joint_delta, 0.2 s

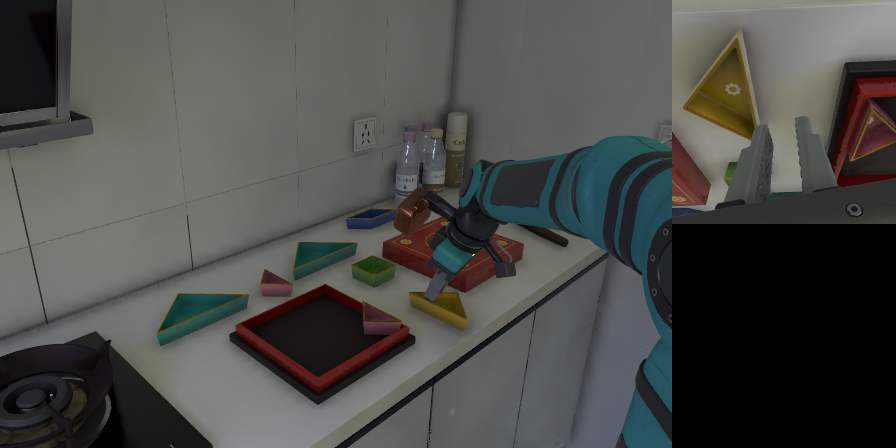R joints 21 -12 121 19 54 -62, 570 -130 83, 37 15 -92, -51 86 -7, 20. Camera -181 382 587, 85 -36 -39, -39 -92 0

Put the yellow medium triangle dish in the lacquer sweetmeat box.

R516509508484452571500
